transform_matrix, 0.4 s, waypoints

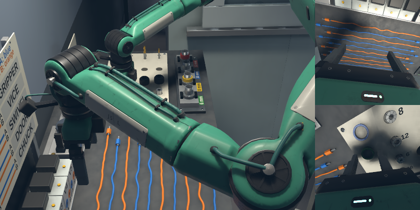R 597 -201 915, 0 0 -100, -25 -97 0, 52. L 619 297 1117, 0 0 -100, 0 -100 0, 110. Base. Camera 456 890 1676, 2 -81 -59, -100 -1 -2
right matrix: 0.968 -0.251 0.003 0.597 -0.251 -0.968 -0.004 -0.201 0.004 0.003 -1.000 0.915; gripper: 0.052
left matrix: 1.000 0.000 -0.002 0.619 0.000 -1.000 -0.001 0.297 -0.002 0.001 -1.000 1.117; gripper: 0.110
base: 0.000 0.000 0.000

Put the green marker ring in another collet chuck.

right matrix: 0.968 -0.251 0.006 0.597 -0.251 -0.968 -0.003 -0.203 0.006 0.001 -1.000 0.892
left matrix: 1.000 0.000 -0.002 0.619 0.000 -1.000 0.000 0.296 -0.002 0.000 -1.000 1.117
